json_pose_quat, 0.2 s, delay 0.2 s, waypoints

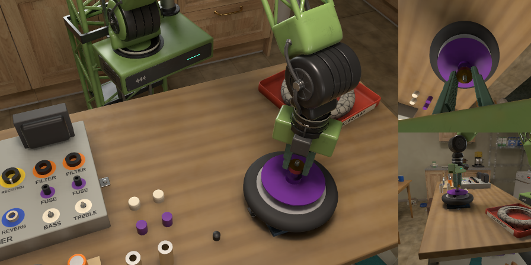R 805 -46 115, 0 0 -100, 87 49 0, 29. Base. Camera 1106 -507 769, -55 40 -73, 58 81 0
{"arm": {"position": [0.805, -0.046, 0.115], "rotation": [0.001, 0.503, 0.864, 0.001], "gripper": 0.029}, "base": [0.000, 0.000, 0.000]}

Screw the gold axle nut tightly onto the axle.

{"arm": {"position": [0.805, -0.046, 0.116], "rotation": [0.001, 0.760, 0.649, 0.000], "gripper": 0.000}}
